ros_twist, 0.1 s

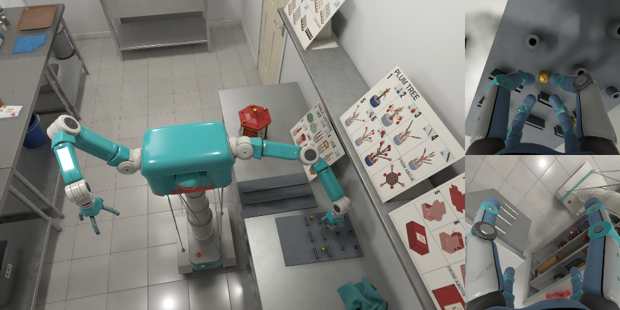R 293 -384 1284, 0 0 -100, 0 100 0, 126, tips 0 -73 123, 72 0 123, 0 72 123, -72 0 123. L 340 710 922, 0 -1 -100, 25 97 -1, 31, tips 0 22 123, 22 0 123, 0 -22 123, -22 0 123. Base. Camera 905 82 2451, -58 9 -81, 16 99 0

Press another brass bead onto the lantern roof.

right_twist: {linear: {x: 0.000, y: 0.000, z: 0.000}, angular: {x: 0.00, y: 0.00, z: 0.00}}
right_gripper: {position: 0.126}
right_thumb: {thumb_x: 0.000, thumb_y: 0.000, thumb_z: 0.000}
right_index: {index_x: 0.000, index_y: 0.000, index_z: 0.000}
right_middle: {middle_x: 0.000, middle_y: 0.000, middle_z: 0.000}
right_ring: {ring_x: 0.000, ring_y: 0.000, ring_z: 0.000}
left_twist: {linear: {x: -0.003, y: 0.000, z: -0.001}, angular: {x: 0.00, y: 0.00, z: 0.00}}
left_gripper: {position: 0.031}
left_thumb: {thumb_x: 0.000, thumb_y: 0.000, thumb_z: 0.000}
left_index: {index_x: 0.000, index_y: 0.000, index_z: 0.000}
left_middle: {middle_x: 0.000, middle_y: 0.000, middle_z: 0.000}
left_ring: {ring_x: 0.000, ring_y: 0.000, ring_z: 0.000}
cmd_vel: {linear: {x: 0.000, y: 0.000}, angular: {z: 0.00}}
